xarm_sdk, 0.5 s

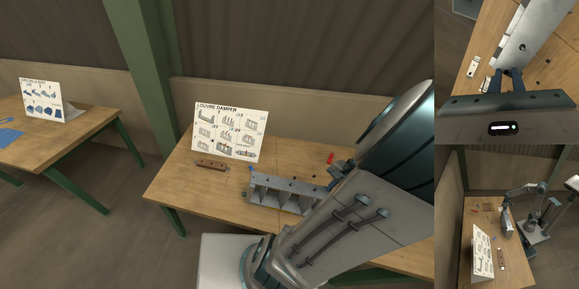R 289 -268 177, -1 0 -100, 92 40 0, 20. Base. Camera 6 153 680, 72 3 -69, 4 -100 0
arm.set_servo_cartesian([288.9, -268.2, 177.0, -179.8, -0.2, 113.3])
arm.set_gripper_position(154)
base.move(0.0, 0.0, 0.0)

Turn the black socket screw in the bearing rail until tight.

arm.set_servo_cartesian([288.8, -268.2, 176.9, -180.0, -0.1, 112.4])
arm.set_gripper_position(0)
